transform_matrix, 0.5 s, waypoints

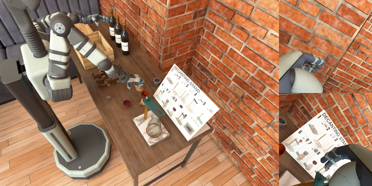R 444 -267 313, 8 -8 -99, 99 -8 9, 46, tips 13 10 104, 20 69 105, 5 69 105, -8 34 55. L 484 272 421, 44 -88 -18, -90 -44 -2, 81, tips 13 10 103, 18 -89 104, 3 -89 105, -11 -90 102. Base. Camera 127 -876 1112, 31 54 -78, 87 -48 1
right matrix: 0.082 0.993 0.083 0.444 0.994 -0.075 -0.078 -0.267 -0.071 0.089 -0.993 0.313; gripper: 0.046; thumb: 0.013 0.010 0.104; index: 0.020 0.069 0.105; middle: 0.005 0.069 0.105; ring: -0.008 0.034 0.055
left matrix: 0.064 -0.896 0.440 0.484 -0.167 -0.444 -0.880 0.272 0.984 -0.017 -0.178 0.421; gripper: 0.081; thumb: 0.013 0.010 0.103; index: 0.018 -0.089 0.104; middle: 0.003 -0.089 0.105; ring: -0.011 -0.090 0.102
base: 0.000 0.000 0.000

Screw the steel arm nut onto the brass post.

right matrix: -0.584 0.809 0.070 0.400 0.810 0.586 -0.026 -0.153 -0.062 0.041 -0.997 0.239; index: 0.020 0.068 0.105; middle: 0.005 0.068 0.105
left matrix: 0.065 -0.896 0.440 0.485 -0.167 -0.444 -0.880 0.271 0.984 -0.016 -0.178 0.421
